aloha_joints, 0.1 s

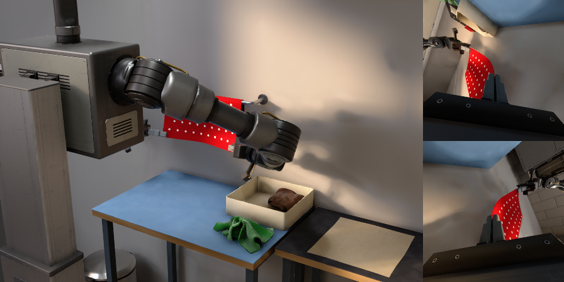R joints 54 43 -89 78 7 30 -103, 624 -158 1008, 41 90 -15, -86 43 27, 2. L joints 56 43 -94 77 12 30 -101, 624 157 1007, 40 -90 -14, 86 43 -26, 2. Torso joints 876. Base. Camera -900 -1088 1640, 79 53 -32, 55 -83 -1
[0.981, 0.746, -1.643, 1.351, 0.204, 0.530, -1.756, 0.02, 0.943, 0.753, -1.554, 1.361, 0.122, 0.527, -1.799, 0.02, 0.876, 0.000, 0.000, 0.000]

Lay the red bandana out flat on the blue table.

[1.015, 0.809, -1.673, 1.483, 0.137, 0.460, -1.566, 0.03, 0.953, 0.813, -1.540, 1.483, 0.021, 0.470, -1.617, 0.03, 0.877, 0.000, 0.000, 0.000]
